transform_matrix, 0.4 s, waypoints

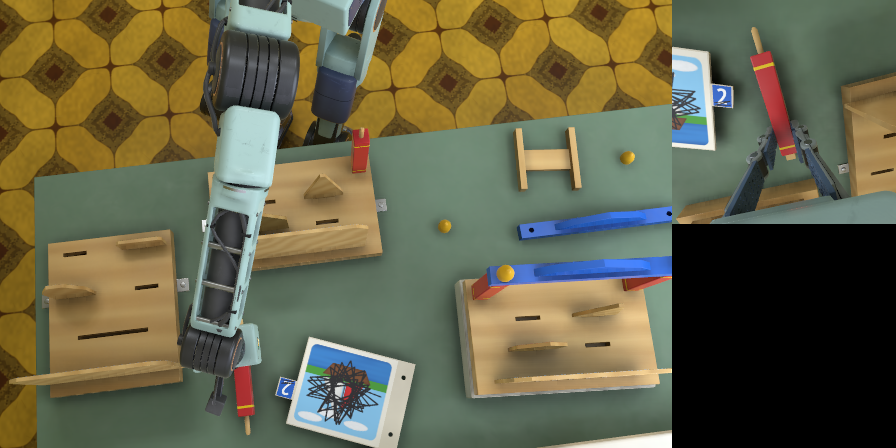R 629 212 37, -6 -4 -100, 54 -84 0, 25. Camera 634 395 1194, -23 -10 -97, -42 91 0
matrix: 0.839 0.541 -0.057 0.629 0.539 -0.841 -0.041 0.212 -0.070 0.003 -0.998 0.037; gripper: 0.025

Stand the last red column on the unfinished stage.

matrix: 0.659 0.741 0.125 0.636 0.726 -0.671 0.151 0.192 0.196 -0.009 -0.981 0.101; gripper: 0.000
